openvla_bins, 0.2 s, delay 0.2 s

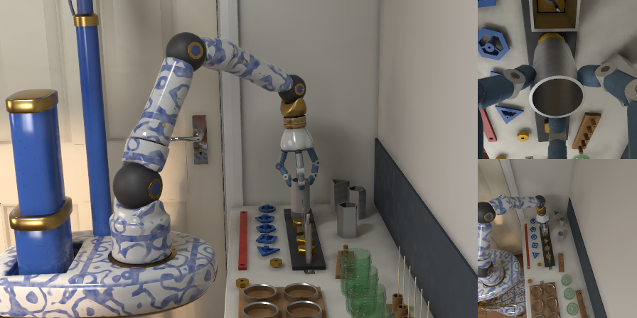R 165 61 2007, 11 97 20, 86 1 -52, 44, tips 0 -30 146, 25 14 146, -27 16 146. Base. Camera 720, -3 -97 -26

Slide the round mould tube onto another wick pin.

128 138 131 128 128 128 53 128 128 128 128 128 128 128 128 128 128 128 128
